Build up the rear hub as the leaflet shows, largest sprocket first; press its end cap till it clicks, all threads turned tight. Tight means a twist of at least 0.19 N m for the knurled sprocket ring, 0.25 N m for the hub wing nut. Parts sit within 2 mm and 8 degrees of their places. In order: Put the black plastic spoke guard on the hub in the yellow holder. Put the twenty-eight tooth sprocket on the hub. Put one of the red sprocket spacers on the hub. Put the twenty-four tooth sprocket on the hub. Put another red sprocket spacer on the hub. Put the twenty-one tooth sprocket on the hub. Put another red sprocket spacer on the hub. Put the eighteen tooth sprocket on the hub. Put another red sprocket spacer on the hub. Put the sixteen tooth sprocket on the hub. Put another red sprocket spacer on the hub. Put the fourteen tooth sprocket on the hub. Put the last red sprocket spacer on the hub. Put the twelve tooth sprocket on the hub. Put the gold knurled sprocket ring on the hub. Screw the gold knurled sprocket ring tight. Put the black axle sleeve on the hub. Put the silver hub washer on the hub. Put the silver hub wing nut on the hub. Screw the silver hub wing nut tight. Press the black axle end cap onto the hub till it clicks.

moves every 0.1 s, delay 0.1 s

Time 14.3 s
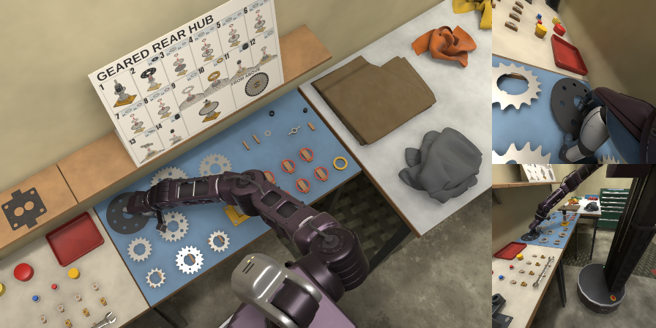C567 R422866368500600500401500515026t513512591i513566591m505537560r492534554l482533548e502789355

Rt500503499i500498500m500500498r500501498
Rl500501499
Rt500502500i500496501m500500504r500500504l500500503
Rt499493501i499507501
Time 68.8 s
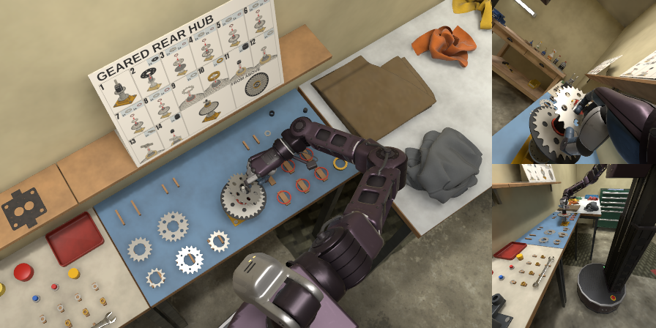C567 R503835377460585466427448455016t514520591i514559592m505538553r491535547l482535543e577779364

R500507499
R499505499
R499505500t500510496i502489495r500501500
Rt500503499i501496499
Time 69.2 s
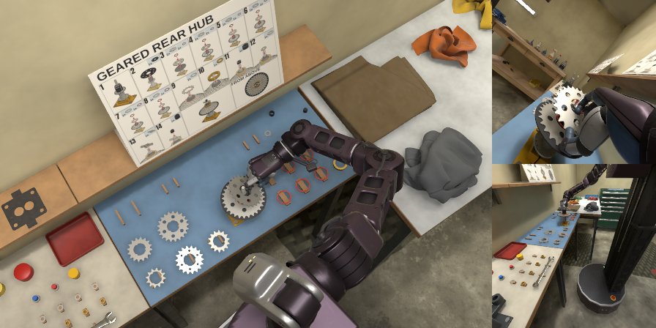C567 R503838377460585466427448455016t514520591i514559592m505538553r491535547l482535543e576780364

Rt500499500i500501500r500499500
Rt500497500i500504500r500499500
Rt500496500i499505500
Rm500499504r500500503l500499503
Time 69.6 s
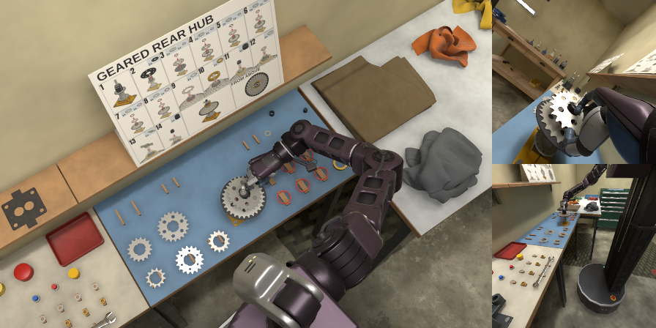C567 R503838377460585467427448455019t514518591i514561592m505538553r491535547l482535543e576781364

R500500499
Rm500499504
Rr500500502
R500500499l501500501
R501501500r500499501
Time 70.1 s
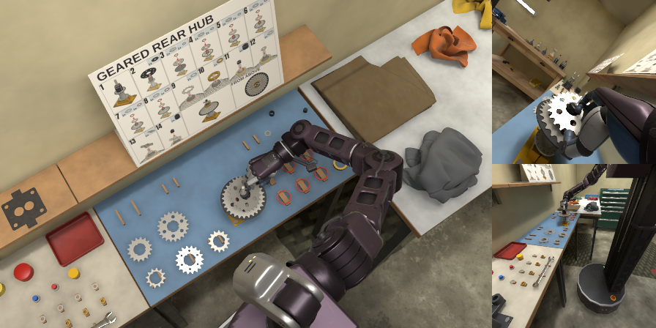C567 R503838377460585467427448455021t514516591i513563591m505536557r491535551l482534546e576781364

hold
R500499500t499500500m500500502r500500502l500499502
R500494499503500498500m500500503r500500502
R501488499505500496500m500500504l500499502
